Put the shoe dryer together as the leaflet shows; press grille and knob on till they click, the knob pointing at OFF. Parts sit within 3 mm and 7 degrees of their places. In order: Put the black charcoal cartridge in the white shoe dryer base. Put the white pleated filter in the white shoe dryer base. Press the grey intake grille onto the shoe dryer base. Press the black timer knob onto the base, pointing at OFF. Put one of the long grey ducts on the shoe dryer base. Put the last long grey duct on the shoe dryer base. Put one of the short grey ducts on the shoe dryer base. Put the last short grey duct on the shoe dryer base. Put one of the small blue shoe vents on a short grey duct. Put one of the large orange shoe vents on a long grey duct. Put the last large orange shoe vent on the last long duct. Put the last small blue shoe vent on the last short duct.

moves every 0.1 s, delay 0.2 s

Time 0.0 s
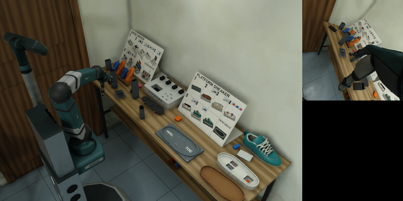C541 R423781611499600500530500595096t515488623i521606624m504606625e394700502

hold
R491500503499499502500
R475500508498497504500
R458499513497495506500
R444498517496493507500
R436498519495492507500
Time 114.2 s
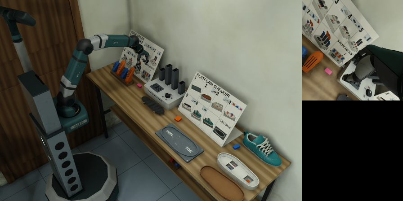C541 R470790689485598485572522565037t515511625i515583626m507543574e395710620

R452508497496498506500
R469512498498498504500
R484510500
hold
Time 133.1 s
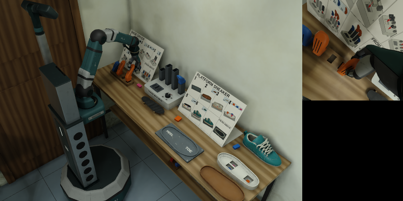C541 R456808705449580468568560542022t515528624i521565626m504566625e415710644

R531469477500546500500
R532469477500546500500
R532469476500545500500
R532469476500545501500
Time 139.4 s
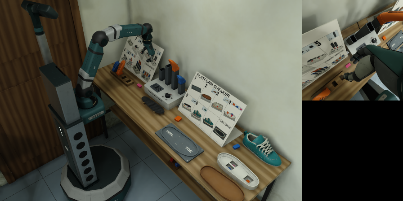C541 R478783706447580528570560462046t515516625i521578626m504577625e419710641

R455525546501454500500
R455527546500455500500
R455527543501458500500
R457527539501463500500
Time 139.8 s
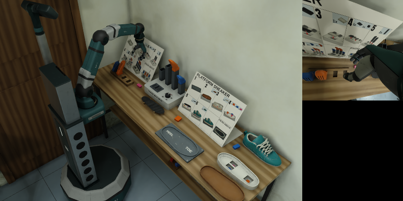C541 R459793723441580489578561514046t515516625i521578626m504577625e417716653

R466523528501473500500
R476519516501483500500
R488511506501492500500
R496504502
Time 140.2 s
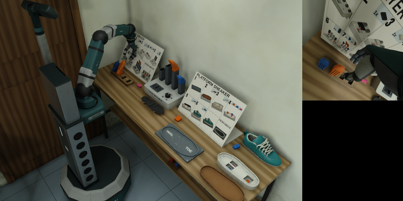C541 R444804736453580463563560549046t515516625i521578626m504577625e413721663

R500500501500500500500
R501500500
hold
hold
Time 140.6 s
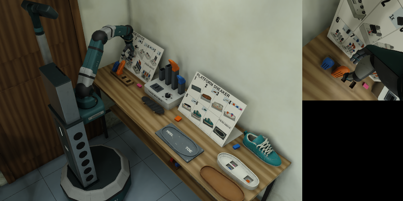C541 R442805737454580461560560552046t515516625i521578626m504577625e413721663

hold
R494509496
R488519491500501500500
R485526487500500500500
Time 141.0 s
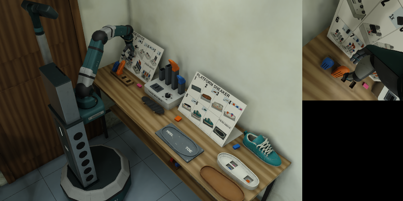C541 R441807737454580461561560552046t515516625i521578626m504577625e413721663

R485526487
R488522489500499500500
R492515492
R496507496
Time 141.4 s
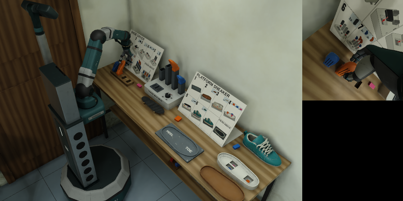C541 R435817732454580461560560552046t515516625i521578626m504577625e411719662

hold
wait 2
Rt500505500i500494500m500495500
hold
Rt500505500i500494500m500495500
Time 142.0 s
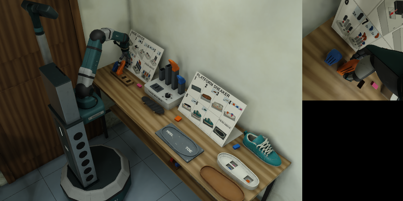C541 R434819731454580460560560552046t515517625i521577626m504577625e410719662

Rt500504500i500494500m500495500
Rt500504500i500494500m500495500
Rt500505500i500494500m500495500
Rt500505500i500494500m500495500
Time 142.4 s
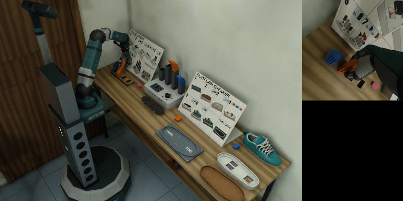C541 R434819731454580460560560552032t516523625i521569626m504570625e410719662

Rt500505500i500494500m500495500
Rt499500500i500499500m500495500
Rt500503499i500496499m500499500
Rt500510498i500493498m500499499
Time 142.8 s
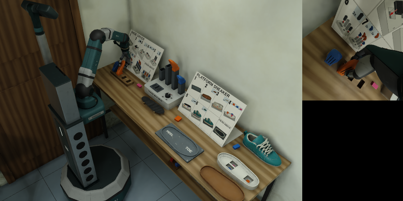C541 R434819731454580461560560552024t515525625i521564626m504564626e410719662

Rt501517496i500489497m500497498
Rt501519495i499487496m500495498
hold
R500493500
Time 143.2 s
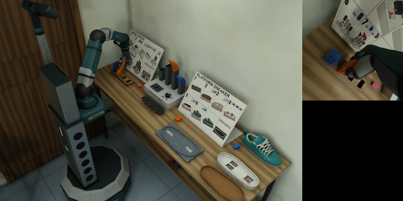C541 R434819731454580461560560552022t515526625i522564626m504564625e410719662

R500480500t502517495
R505471498500506500500
R515469495500517500500
R526470492500529500500
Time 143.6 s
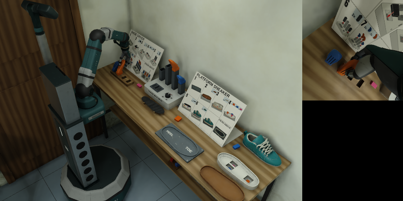C541 R434814731454580461561560552022t515527625i521564626m504564625e410717659

R535472488500539500500
R539473485500543500500
R541475483500545500500
R541475481500545500500
